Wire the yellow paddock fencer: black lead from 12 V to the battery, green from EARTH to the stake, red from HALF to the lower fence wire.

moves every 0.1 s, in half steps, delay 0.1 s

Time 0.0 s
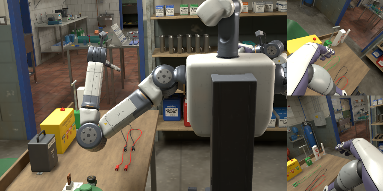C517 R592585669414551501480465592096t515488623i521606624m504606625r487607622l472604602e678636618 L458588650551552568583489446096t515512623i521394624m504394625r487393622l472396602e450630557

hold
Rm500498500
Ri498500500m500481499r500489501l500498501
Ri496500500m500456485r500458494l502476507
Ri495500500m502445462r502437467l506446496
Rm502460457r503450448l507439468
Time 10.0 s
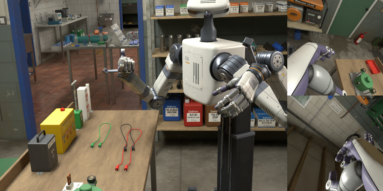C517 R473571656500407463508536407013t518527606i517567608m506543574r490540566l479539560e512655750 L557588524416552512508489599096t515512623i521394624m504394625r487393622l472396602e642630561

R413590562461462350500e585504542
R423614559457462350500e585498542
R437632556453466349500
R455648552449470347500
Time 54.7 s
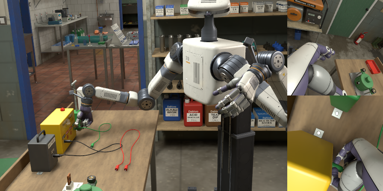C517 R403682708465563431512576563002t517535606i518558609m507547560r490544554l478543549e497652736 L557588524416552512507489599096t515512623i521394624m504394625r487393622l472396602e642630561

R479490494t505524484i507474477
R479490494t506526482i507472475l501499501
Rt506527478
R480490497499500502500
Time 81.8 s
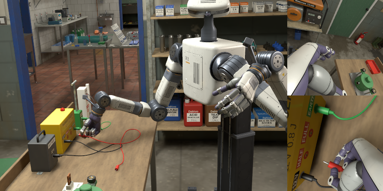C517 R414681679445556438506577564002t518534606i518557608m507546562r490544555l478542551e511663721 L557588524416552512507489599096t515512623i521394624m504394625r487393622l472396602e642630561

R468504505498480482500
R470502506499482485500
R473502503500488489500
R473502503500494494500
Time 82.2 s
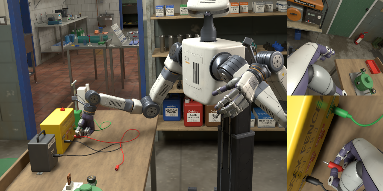C517 R408682679460561431507577564002t518534606i518557608m507546562r490544555l478542551e501658721 L557588524416552512507489599096t515512623i521394624m504394625r487393622l472396602e642630561

R480502501
R482500502
R489500502
R489500502500500500500
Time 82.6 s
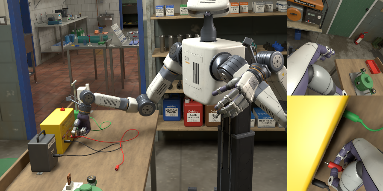C517 R404683680464562430508576564002t518534606i518557608m507546562r490544555l478542551e496655720 L557588524416552512507489599096t515512623i521394624m504394625r487393622l472396602e642630561

R489498500
R487498500
Rt501513492i503485489m500500501
Rt502516491i504482487
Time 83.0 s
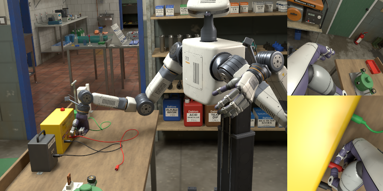C517 R402682680464562430508576564002t517534606i518557608m507546562r490544555l478542551e495654720 L557588524416552512507489599096t515512623i521394624m504394625r487393622l472396602e642630561

Rt503519488i505480484
Rt503522486i505478482
Rt504525483i506476479
Rt504527481i507474476
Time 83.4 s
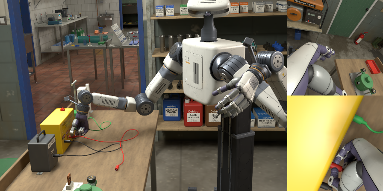C517 R402682680464562430508576564002t517535606i518557608m507546563r490544555l478542551e495653720 L557588524416552512507489599096t515512623i521394624m504394625r487393622l472396602e642630561

R492498499500500500500
R487498500501502498500
R481496499499504497500
R477494498499504496500
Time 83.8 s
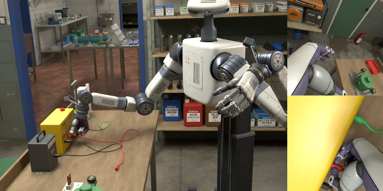C517 R402682680464563431508576564001t517535606i518558608m507546563r490544555l478542551e494653719 L557588524416552512507489599096t515512623i521394624m504394625r487393622l472396602e642630561

R477492498499504496500
R475492497499504496500
R475492497499504497500
R475492499
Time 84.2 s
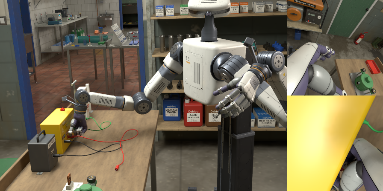C517 R400682679465564431513576564000t515537605i518559608m507546563r490544555l478542551e491651717 L558588524415552512507489599096t515512623i521394624m504394625r487393622l472396602e642630561

R477492500
hold
hold
hold
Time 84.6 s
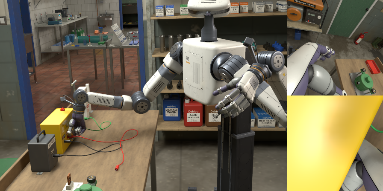C517 R399682679465564432515576563000t514538604i518560608m507546563r490544555l478542551e490650717 L557588524416552512507489599096t515512623i521394624m504394625r487393622l472396602e642630561

R492494499501498504500
R497498501500496506500
R502502501500496506500
R506502502501496504500i507471478
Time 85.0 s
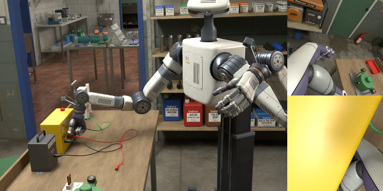C517 R399682680464563431512576564000t514538605i518560608m507546563r490544555l478542551e491651717 L557588524416552512507489599096t515512623i521394624m504394625r487393622l472396602e642630561

R506502502
R504502501t506523482i507473479
hold
Rt506524481i507472478
hold
Rt503514492i504484491
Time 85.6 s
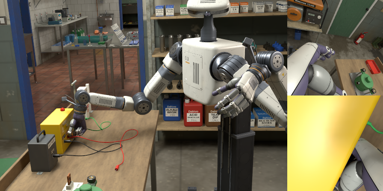C517 R399682680464563431510576564000t516538605i518559608m507546563r490544555l478542551e492652718 L557588524416552512507489599096t515512623i521394624m504394625r487393622l472396602e642630561

R499502502t499500500i500499500
Rt500498500i500502500
R499500502t500496500i499505500
Rt501492501i499508499m500499503r500499502l500499501
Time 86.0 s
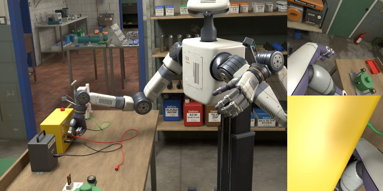C517 R399682680464563431510576564003t515535605i518561608m507546563r490544555l478542551e492651718 L557588524416552512507489599096t515512623i521394624m504394625r487393622l472396602e642630561

Rt502491502m500499506r500496504l501498505
Rt502495501i500503500r500498504l501499503
Rm500500506r500499507l501499505
Rm499499505r500500506l500500503
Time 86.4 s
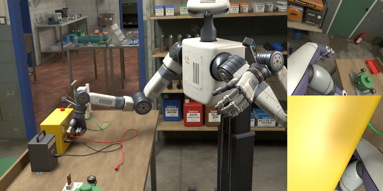C517 R399683680464563431510576564014t517527607i517567607m507544569r490541559l478540554e492651718 L557588524416552512507489599096t515512623i521394624m504394625r487393622l472396602e642630561

R502498501m499499505
R510490508r500500502l500500502
R520480516m500500501r500500502
R539464527500498500500e522514534
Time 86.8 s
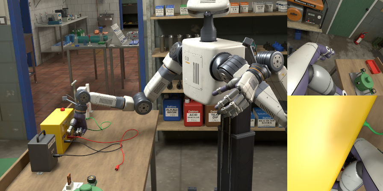C517 R400681681464563431510576564013t517527607i518567608m506543574r490541565l478540558e492652718 L557588524416552512507489599096t515512623i521394624m504394625r487393622l472396602e642630561

R558450528502496501500e530516541
R574442512510484508500l501499501
R583444488519472513500
R584460463523460519500
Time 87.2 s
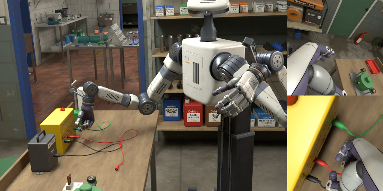C517 R412672685466564431504574567013t517527607i518567608m506543574r490541566l478539559e497655725 L557588524416552512507489599096t515512623i521394624m504394625r487393622l472396602e642630561

R579474446524456522500
R573488435525454526500
R566494435524454528500
R564498436521452531500e524508528
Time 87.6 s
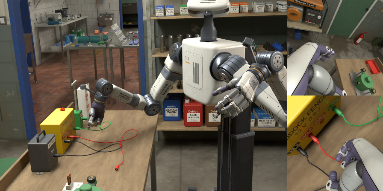C517 R427667675475571434473560575013t517527607i518567608m506543574r490541566l479539560e504658730 L557588524416552512507489599096t515512623i521394624m504394625r487393622l472396602e642630561

R559500438516452531500e524506532
R559504438513452535500e526504535
R557504438510452536500
R559506438508452537500
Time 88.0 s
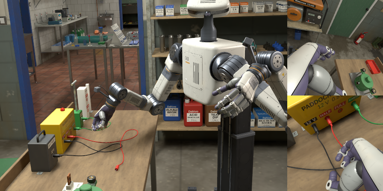C517 R438668663480574435439542567013t517527607i518567608m506543574r490541566l479539560e508659735 L557588524416552512507489599096t515512623i521394624m504394625r487393622l472396602e642630561

R556506440504454536500
R559510438500454536500
R560512435498454535500e530498534
R565518432493454536500e531498533
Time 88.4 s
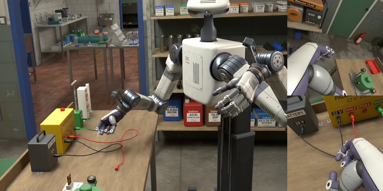C517 R450669651483571432413522545013t517527607i518567608m506543574r490541566l479539560e514660741 L557588524416552512507489599096t515512623i521394624m504394625r487393622l472396602e642630561

R563526432492456533500
R562538435490462528500
R553546443490470522500
R539552457493480514500
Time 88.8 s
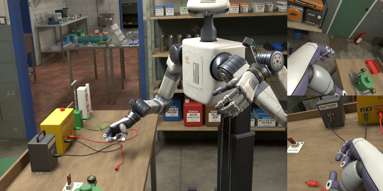C517 R462674638488564424402504519013t517527607i518567608m506543574r490541566l479539560e520660745 L557588524416552512507489599096t515512623i521394624m504394625r487393622l472396602e642630561

R524552475
R510534489
R503516497
hold
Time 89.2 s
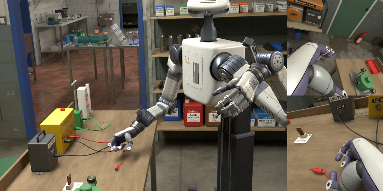C517 R466682633490562422401500512013t517527607i518567608m506543574r490541566l479539560e526663744 L557588524416552512507489599096t515512623i521394624m504394625r487393622l472396602e642630561

R499500502500500500500
hold
R498502493504500499500e485498495
R496504477513500498500
R492506463525500496500
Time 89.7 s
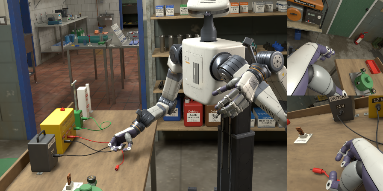C517 R466683633490562423401500512013t517527607i518567608m506543574r490541566l479539560e526663744 L557588524416552512507489599096t515512623i521394624m504394625r487393622l472396602e642630561

R491508454534498495500
R492510452538498495500
R494510453540500495500
R496512454542500496500
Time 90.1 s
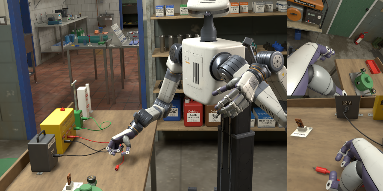C517 R465685625492576436401500512013t517527607i518567608m506543574r490541566l479539560e518664732 L557588524416552512507489599096t515512623i521394624m504394625r487393622l472396602e642630561

R493516455542500496500
R493524461534500495500
R496534475523500496500e482494451
R500536489513500498500e490496479
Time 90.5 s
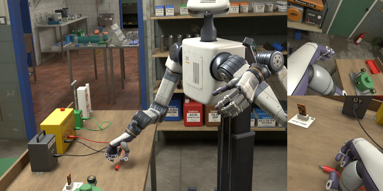C517 R464688618495590458401500512013t517527607i518567608m506543574r490541566l479539560e512664714 L557588524416552512507489599096t515512623i521394624m504394625r487393622l472396602e642630561

R501532498
R500520500
R500510500
hold
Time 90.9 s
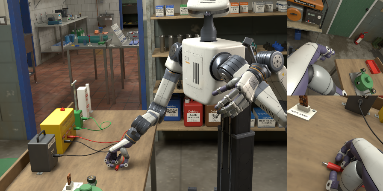C517 R464694617495593463401500512013t517527607i518567608m506543574r490541566l479539560e511663712 L557588524416552512507489599096t515512623i521394624m504394625r487393622l472396602e642630561

hold
hold
R501502498t500505500i500495500
R499506496
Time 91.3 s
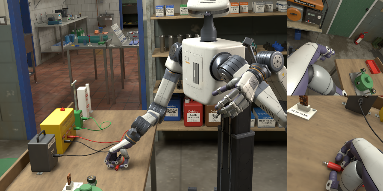C517 R464695616495593463401500512013t517527607i518567608m506543574r490541566l479539560e511663712 L557588524416552512507489599096t515512623i521394624m504394625r487393622l472396602e642630561

Ri500495500
R500504500i500495500
Rt500501500i500495500
Rt500502500i500495500
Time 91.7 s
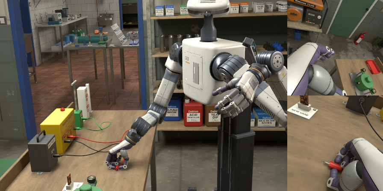C517 R464696616495593463401500512005t517532607i518561608m506543574r490541566l479539560e511663711 L557588524416552512507489599096t515512623i521394624m504394625r487393622l472396602e642630561

R501500503t500503500i501495500
Rt500504498i501494497r500500499
Rt502516490i504484489m500500498r500500497l500500498
R499502502t504526481i506476479m500500497
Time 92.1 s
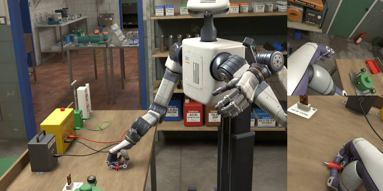C517 R464696616495593463401500512002t517533607i518557608m506543574r490541566l479539559e512663712 L557588524416552512507489599096t515512623i521394624m504394625r487393622l472396602e642630561

Rt504528480i506475479m500500497r500500497l501500497
Rt504528480i506474479m500500497r500500497
Rt504525484i506476483m500500497r500500497l501501497
R500492500t503521487i505478486m500500497r500500497
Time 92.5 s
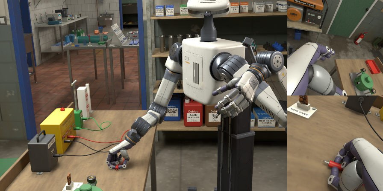C517 R464696617495593463401500512000t518536605i519557607m506543570r490540562l479539556e512663712 L557588524416552512507489599096t515512623i521394624m504394625r487393622l472396602e642630561

R499482502t502516490i504482489m500500497r500500497l500500498
R496464516t502513493i503485492m500500497l500500498
R491448535t502513493m500500497r500501497l500500498
R485438565499504497500
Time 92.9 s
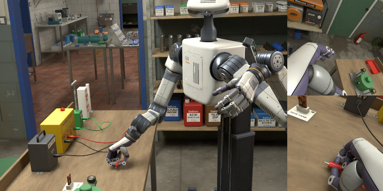C517 R463691618495593463401500512000t518535606i518557608m506543566r490540559l479540553e511663712 L557588524416552512507489599096t515512623i521394624m504394625r487393622l472396602e642630561

R478438596498510493500t502514492i503486491m500501498l500501498e485490569
R471446619498520489500t502516490i503484489r499501498e491488582
R469456627495526485500t502519488i504482487e498488582
R470466629494532483500t503522486i505479485m500501499r499501499l500501500e510490578
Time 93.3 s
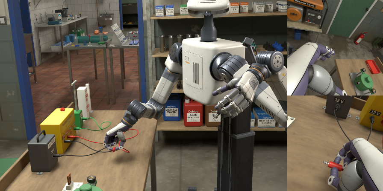C517 R459680637497592462402505520001t518535606i519557608m506544563r490542556l478541551e509662724 L557588524416552512508489599096t515512623i521394624m504394625r487393622l472396602e642630561

R472474630492536482500t504524483i505477482r500502500l500501500e515490576
R472478630492540482500t504527481i506475480e521488571
R472482630490542481500t505528479i507474478r500501500e524486568
R472486628488542481500
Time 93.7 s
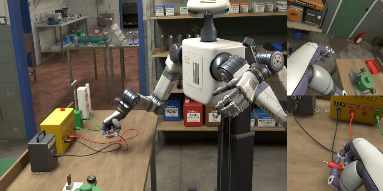C517 R454675661498590457411518542001t518535606i519557608m506545563r490543556l478542551e512660739 L557588524416552512507489599096t515512623i521394624m504394625r487393622l472396602e642630561

R473488626485544482500
R474490625483546483500
R476492625483546483500
R477496626480546484500e543490546
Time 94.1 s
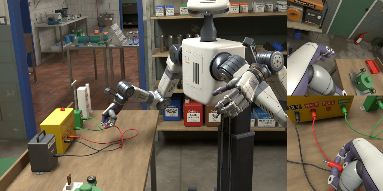C517 R448672685494585448430534563000t518536605i518557608m506545563r490543556l478542551e518657750 L557588524416552512508489599096t515512623i521394624m504394625r487393622l472396602e642630561

R478498624480546486500e545490540
R480500625478548490500e548494532
R480502625478548490500
R482506625477546492500
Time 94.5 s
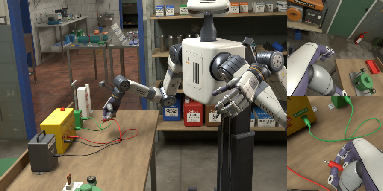C517 R444672709484578440455549575000t518536605i518557608m506545563r490543556l478542551e527656758 L557588524416552512508489599096t515512623i521394624m504394625r487393622l472396602e642630561

R481508627477546494500
R483512628478544496500
R483514628477544498500e533502503
R483516628478542501500e524500504
